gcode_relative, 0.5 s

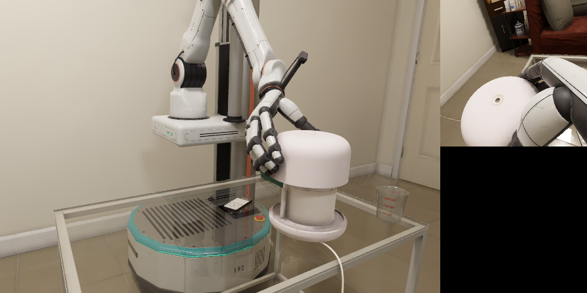R 113 679 173, -15 73 -66, 98 17 -4, 136, tips 21 -26 170, 30 153 175, 5 150 177, -18 146 173, -40 142 149. Camera 599 1145 327, -51 -83 -22, -86 51 2

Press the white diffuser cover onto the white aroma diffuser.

G91 G1 X-7.1 Y3.0 Z-60.9 A-0.2 B0.1 C0.1 S136.3
